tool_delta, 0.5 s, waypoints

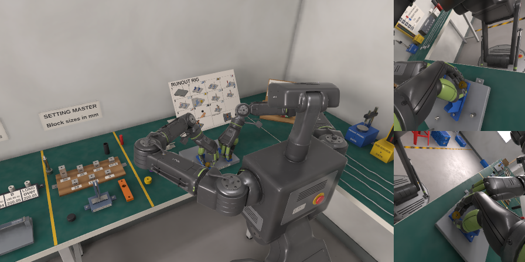R 173 834 1013, 1 100 -1, -65 0 -76, 15, tips 14 33 124, 24 65 126, 7 62 125, -10 42 57, -22 42 51. L 69 833 953, 1 100 0, -97 1 26, 16, tips 18 -31 124, 24 -63 126, 6 -60 125, -10 -42 56, -22 -42 51. Base. Camera 882, 1 57 82, 100 -2 0

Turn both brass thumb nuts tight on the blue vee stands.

R501500500499500588486t504511497i499492498m500499499r499501499l501499500 L499499499500501588484t496486496i498510497m500503498r500498499l500500500 B500500500
